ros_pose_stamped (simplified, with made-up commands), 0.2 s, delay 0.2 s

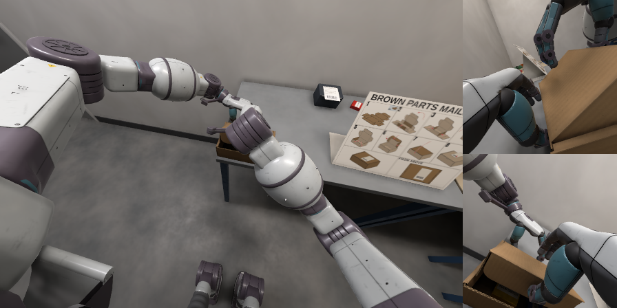R 608 48 922, 24 -1 -97, 97 -3 24, 71, tips 21 11 152, 30 102 154, 6 102 154. L 714 60 828, -29 -42 -86, -6 90 -43, 69, tips 21 -13 153, 30 -103 154, 5 -102 154. Base. Camera 203 16 1379, 53 13 -84, 23 -97 0
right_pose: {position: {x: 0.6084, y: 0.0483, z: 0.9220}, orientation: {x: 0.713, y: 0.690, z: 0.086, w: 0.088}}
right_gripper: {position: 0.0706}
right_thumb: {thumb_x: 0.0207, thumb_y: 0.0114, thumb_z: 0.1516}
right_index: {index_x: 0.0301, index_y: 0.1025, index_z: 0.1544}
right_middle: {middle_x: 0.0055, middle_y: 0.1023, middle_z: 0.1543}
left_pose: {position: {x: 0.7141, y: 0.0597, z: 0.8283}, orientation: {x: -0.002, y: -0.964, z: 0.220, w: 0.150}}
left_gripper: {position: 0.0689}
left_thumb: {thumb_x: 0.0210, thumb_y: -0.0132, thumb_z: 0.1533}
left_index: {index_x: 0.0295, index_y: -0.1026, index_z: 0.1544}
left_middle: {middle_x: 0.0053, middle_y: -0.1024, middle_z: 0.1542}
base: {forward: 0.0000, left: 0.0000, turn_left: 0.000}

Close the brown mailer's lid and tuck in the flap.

right_pose: {position: {x: 0.6057, y: 0.0465, z: 0.9073}, orientation: {x: 0.710, y: 0.691, z: 0.095, w: 0.098}}
right_gripper: {position: 0.0615}
right_thumb: {thumb_x: 0.0228, thumb_y: 0.0206, thumb_z: 0.1532}
right_index: {index_x: 0.0301, index_y: 0.1023, index_z: 0.1544}
left_pose: {position: {x: 0.7133, y: 0.0594, z: 0.8276}, orientation: {x: -0.002, y: -0.964, z: 0.221, w: 0.151}}
left_gripper: {position: 0.0682}
left_thumb: {thumb_x: 0.0231, thumb_y: -0.0141, thumb_z: 0.1534}
left_index: {index_x: 0.0304, index_y: -0.1027, index_z: 0.1540}
base: {forward: 0.0002, left: 0.0000, turn_left: 0.000}
